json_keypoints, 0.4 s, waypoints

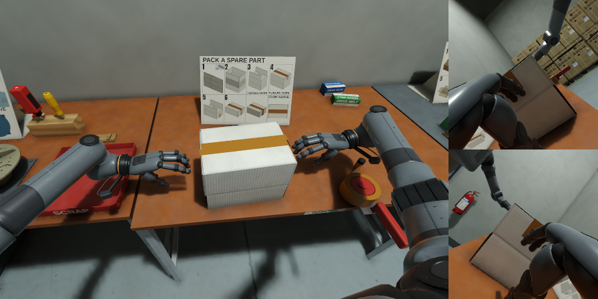R 508 -409 917, 7 67 -74, 7 74 67, 89, tips 16 -6 124, 28 99 125, 6 99 124, -17 99 121. L 547 35 917, -7 -67 -74, 7 73 -67, 88, tips 17 6 123, 28 -99 125, 6 -99 125, -17 -99 121. Base. Head -14 46. Camera 129 -20 1442, 68 -17 -72, -25 -97 0
{"right": {"points": [499.9, -489.5, 1005.8, 504.4, -449.2, 880.4, 512.5, -369.0, 953.9], "thumb": [16.5, -6.3, 123.7], "index": [28.4, 99.3, 124.8], "middle": [5.6, 99.5, 124.3], "ring": [-17.3, 98.9, 121.3]}, "left": {"points": [555.2, 115.2, 1005.6, 550.7, 74.5, 880.4, 542.7, -5.2, 953.6], "thumb": [16.9, 5.7, 123.5], "index": [28.4, -99.2, 124.9], "middle": [5.6, -99.3, 124.5], "ring": [-17.3, -99.4, 120.6]}, "base": [0.0, 0.0, 0.000], "head": [-0.248, 0.799]}

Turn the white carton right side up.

{"right": {"points": [499.2, -452.2, 1005.7, 504.0, -412.2, 880.1, 513.1, -331.8, 953.7], "thumb": [16.4, -6.0, 123.7], "index": [28.0, 98.8, 124.8], "ring": [-17.0, 98.9, 121.3]}, "left": {"points": [551.8, 74.1, 1006.4, 546.9, 33.4, 881.3, 538.1, -46.1, 954.5], "thumb": [17.2, 6.0, 123.7], "index": [28.3, -99.1, 124.4], "middle": [5.6, -98.7, 124.6], "ring": [-17.2, -98.7, 120.7]}, "base": [0.1, 0.0, 0.000]}
